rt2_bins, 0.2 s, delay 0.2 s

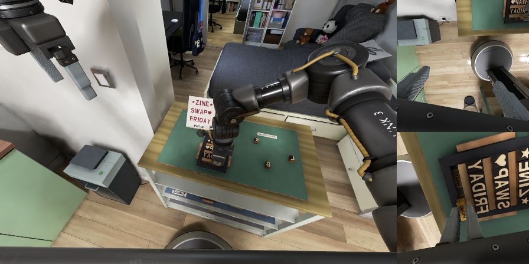R 448 -77 64, 0 0 -100, 97 -26 0, 11. L 410 271 449, 0 0 -100, -52 -86 0, 110. Camera 127 1 636, 64 1 -77, 1 -100 0

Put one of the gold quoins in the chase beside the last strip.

0 127 128 124 128 128 128 255 128 128 128 128 128 128 0
